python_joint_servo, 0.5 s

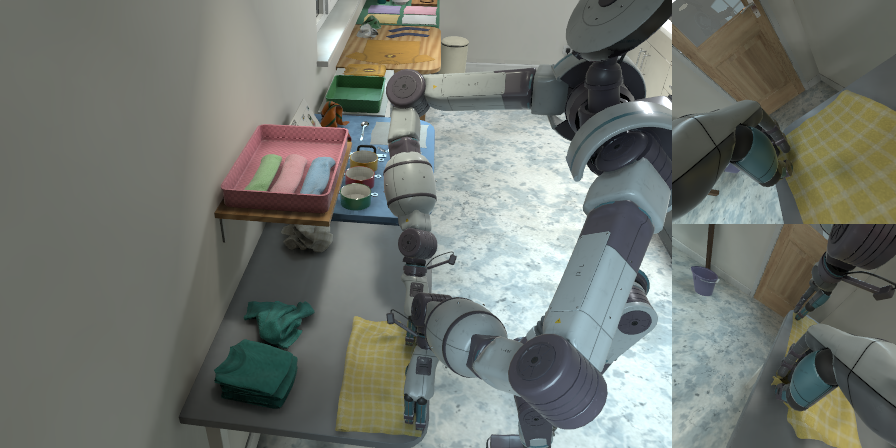R joints 99 16 -135 110 22 -17 55, 423 125 760, 1 2 -100, 3 100 2, 12, tips 22 44 152, 29 76 153, 6 76 154. L joints 60 63 -92 121 34 -102 156, 419 386 760, 0 2 -100, -3 -100 -2, 15, tips 22 -43 152, 29 -76 154, 6 -80 154. Torso joints 536. Base. Camera 456 1285 1892, 13 -82 -56, -99 -15 -1
right.servo_j([1.723, 0.277, -2.358, 1.912, 0.379, -0.290, 0.956])
right.gripper.move(0.012)
right.move_thumb(0.022, 0.044, 0.152)
right.move_index(0.029, 0.076, 0.153)
right.move_middle(0.006, 0.076, 0.154)
left.servo_j([1.052, 1.097, -1.602, 2.104, 0.593, -1.777, 2.728])
left.gripper.move(0.015)
left.move_thumb(0.022, -0.043, 0.152)
left.move_index(0.029, -0.076, 0.154)
left.move_middle(0.006, -0.080, 0.154)
torso.move(0.536)
base.move(0.000, 0.000, 0.000)

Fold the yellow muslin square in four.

right.servo_j([1.721, 0.274, -2.357, 1.910, 0.381, -0.291, 0.957])
right.gripper.move(0.011)
right.move_thumb(0.022, 0.043, 0.152)
right.move_index(0.029, 0.075, 0.153)
left.servo_j([1.054, 1.101, -1.597, 2.112, 0.597, -1.783, 2.726])
left.gripper.move(0.024)
left.move_thumb(0.021, -0.036, 0.153)
left.move_index(0.029, -0.080, 0.154)
left.move_middle(0.006, -0.080, 0.153)
